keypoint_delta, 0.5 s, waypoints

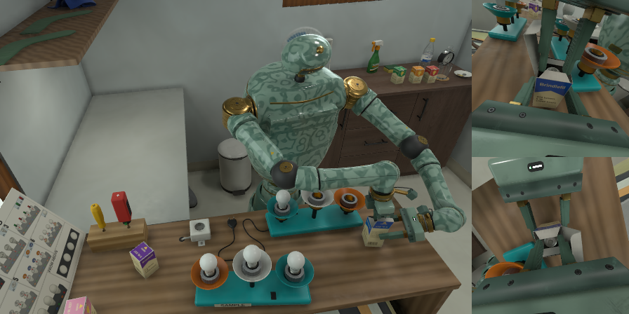R 454 845 724, 15 99 -1, -6 -1 -100, 29. L 472 885 722, -92 37 13, 14 1 99, 55. Base. Camera 949, -2 61 79, 100 3 0

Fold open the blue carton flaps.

R498499500503499500503498500 L499500500500501495501501504 B500500500
